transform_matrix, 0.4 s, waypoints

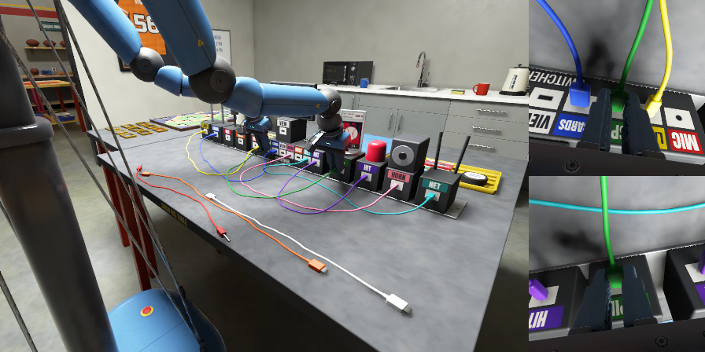R 588 -350 65, 38 0 -92, 0 100 0, 16. L 587 -29 64, 39 1 -92, 0 100 1, 16. Base. Camera -148 -762 377, 65 65 -39, 71 -71 -1
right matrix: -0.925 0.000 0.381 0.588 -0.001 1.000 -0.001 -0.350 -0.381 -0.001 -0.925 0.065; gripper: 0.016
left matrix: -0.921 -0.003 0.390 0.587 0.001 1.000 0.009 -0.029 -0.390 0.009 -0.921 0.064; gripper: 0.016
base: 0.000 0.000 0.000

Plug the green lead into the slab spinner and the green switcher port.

right matrix: -0.930 0.000 0.367 0.596 0.000 1.000 0.001 -0.351 -0.367 0.001 -0.930 0.059; gripper: 0.000
left matrix: -0.927 -0.003 0.375 0.595 0.001 1.000 0.011 -0.030 -0.375 0.011 -0.927 0.058; gripper: 0.000
base: 0.000 0.000 0.001
